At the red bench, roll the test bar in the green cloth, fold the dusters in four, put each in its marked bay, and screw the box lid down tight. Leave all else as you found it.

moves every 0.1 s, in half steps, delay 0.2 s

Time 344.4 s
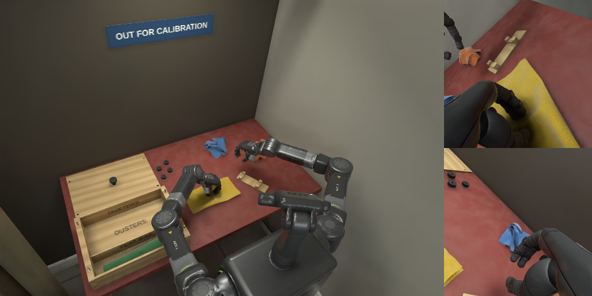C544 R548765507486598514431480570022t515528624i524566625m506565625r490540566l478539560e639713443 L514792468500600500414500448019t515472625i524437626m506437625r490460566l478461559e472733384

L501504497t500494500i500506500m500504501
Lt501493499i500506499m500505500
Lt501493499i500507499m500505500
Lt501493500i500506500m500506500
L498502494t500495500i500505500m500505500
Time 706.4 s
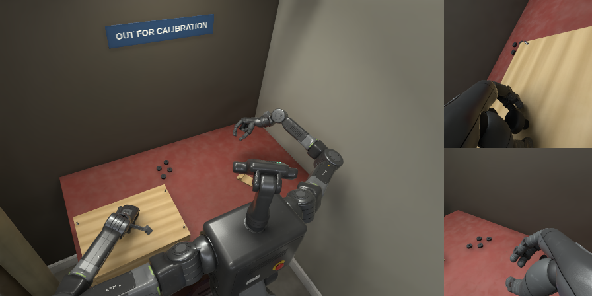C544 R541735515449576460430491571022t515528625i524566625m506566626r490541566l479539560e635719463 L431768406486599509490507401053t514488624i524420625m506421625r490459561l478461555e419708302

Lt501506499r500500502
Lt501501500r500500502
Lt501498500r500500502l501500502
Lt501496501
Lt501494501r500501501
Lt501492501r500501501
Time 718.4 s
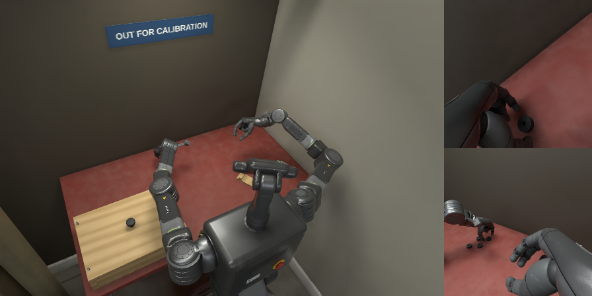C544 R541736515449576459430491571022t515528625i524566625m506566626r490541566l479539560e636719463 L449789516500600500550500413027t515483624i515424625m506456574r490460566l478461560e465727416

L498508496
L500504496
L500500496
hold
hold
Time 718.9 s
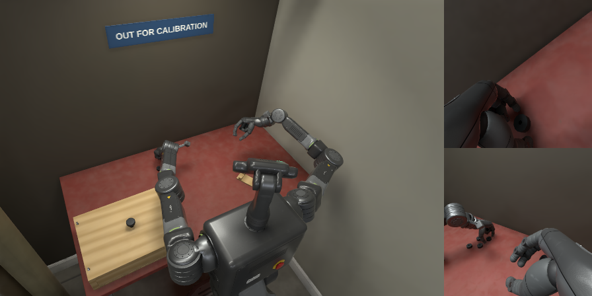C544 R541735515449576459430491571022t515528625i524566625m506566626r490541566l479539560e636719463 L449792516500600500552500415027t515483624i515424625m506456574r490460566l478461560e470727418

hold
Lt500494500i500505500
Lt500489500i500511500
Lt500488500i500512500
Lt500497499i500503499l500500499
Lt500493498i500507498m500500498r500500498l501500498
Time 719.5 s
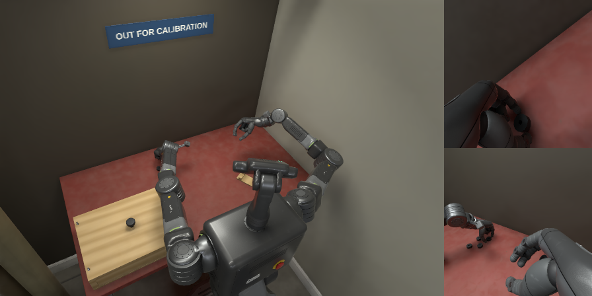C544 R541735515449576459430491571022t515528625i524566625m506566626r490541566l479539560e636719463 L449792516500600500552500415016t515475624i515431626m506456574r490460566l478461560e470727418

Lt500489497i501511497m500500497r500500497l501500497
Lm500500497r500500497
Lt501490498m500500497r500500497l501500497
Lm500500497r500500497
Lm500500497r500500497l501500498
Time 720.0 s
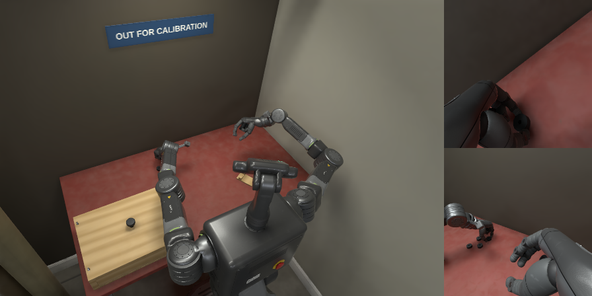C544 R541735515449576459430491571022t515528625i524566625m506566626r490541566l479539560e636719463 L449792516500600500552500415011t515472624i515436625m507456571r490460563l479461557e470727418

Lm500500497r500500497l500500498
hold
L500492496m500500497r500499497l500500498
L501486497
L501482497m500500497l500499498
L503480497
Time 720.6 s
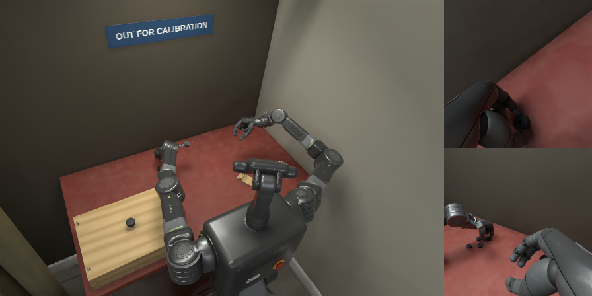C544 R541735515449576459430491571022t515528625i524566625m506566626r490541566l479539560e636719463 L449791516500600500552500415011t515472624i515435625m507456567r490460558l479461553e470727418

L500478496m500499498r500499499l500499499
L500476494502498499500
L501474491
L498472486r499498499l500499499
L494468481e454486483
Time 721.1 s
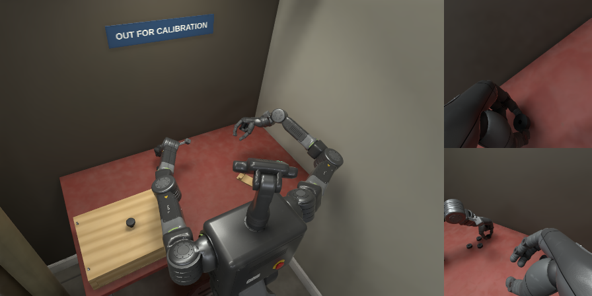C544 R541735515449576459430491571022t515528625i524566625m506566626r490541566l479539560e636719463 L450787517500600500552500415011t515472624i515435625m507455563r490459556l478460551e466726417

L492464475
L488458466
L486454461
L480452452
L477448445
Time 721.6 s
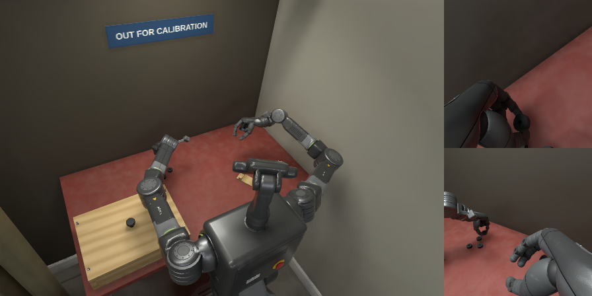C544 R541735515449576459430491571022t515528625i524566625m506566626r490541566l479539560e636719463 L448779512500600501553501415011t515472624i515435625m507455563r490457556l478459550e452724411

L471448436
L467448431
L462450425
L458450420e440478434
L452456416e441478427
